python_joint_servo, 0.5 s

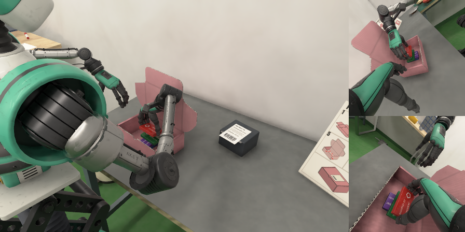R joints 35 17 -41 89 61 -79 -49, 443 14 865, -1 0 -100, 1 100 0, 80, tips 14 -2 125, 21 93 126, 4 93 126, -13 88 122, -28 90 109. L joints 33 70 -43 113 94 -57 -42, 409 217 918, -1 -1 -100, -35 94 -1, 96, tips 15 11 123, 21 -104 125, 4 -105 125, -13 -105 121, -28 -103 103. Torso joints 315. Base. Camera -119 -643 1510, 61 56 -56, 68 -73 0
right.servo_j([0.617, 0.290, -0.707, 1.558, 1.072, -1.382, -0.858])
right.gripper.move(0.080)
right.move_thumb(0.014, -0.002, 0.125)
right.move_index(0.021, 0.093, 0.126)
right.move_middle(0.004, 0.093, 0.126)
right.move_ring(-0.013, 0.088, 0.122)
right.move_little(-0.028, 0.090, 0.109)
left.servo_j([0.580, 1.218, -0.754, 1.964, 1.639, -0.992, -0.735])
left.gripper.move(0.096)
left.move_thumb(0.015, 0.011, 0.123)
left.move_index(0.021, -0.104, 0.125)
left.move_middle(0.004, -0.105, 0.125)
left.move_ring(-0.013, -0.105, 0.121)
left.move_little(-0.028, -0.103, 0.103)
torso.move(0.315)
base.move(0.000, 0.000, 0.000)

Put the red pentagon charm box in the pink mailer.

right.servo_j([0.588, 0.282, -0.719, 1.492, 1.062, -1.317, -0.920])
right.gripper.move(0.065)
right.move_thumb(0.014, 0.017, 0.126)
right.move_index(0.021, 0.084, 0.127)
right.move_middle(0.004, 0.085, 0.124)
left.servo_j([0.583, 1.212, -0.754, 1.957, 1.639, -0.996, -0.738])
left.move_thumb(0.015, 0.010, 0.124)
